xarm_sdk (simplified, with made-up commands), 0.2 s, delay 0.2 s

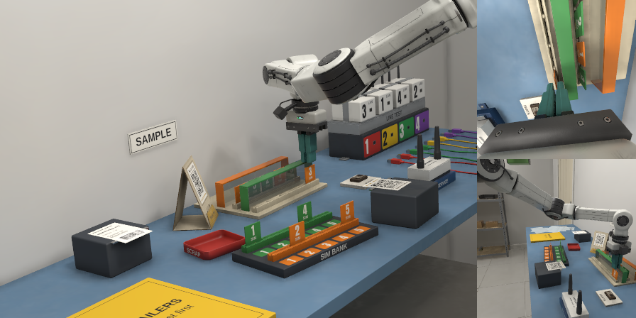R 858 51 88, 0 0 -100, 99 17 0, 7. Base. Camera -553 1436 607, 75 -61 -25, -65 -76 -8
arm.set_servo_cartesian([857.8, 51.0, 88.4, -180.0, -0.3, 99.7])
arm.set_gripper_position(65)
base.move(0.0, 0.0, 0.0)

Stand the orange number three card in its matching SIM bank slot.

arm.set_servo_cartesian([857.7, 50.5, 60.6, -180.0, -0.3, 99.7])
arm.set_gripper_position(78)
base.move(0.2, -0.1, 0.0)
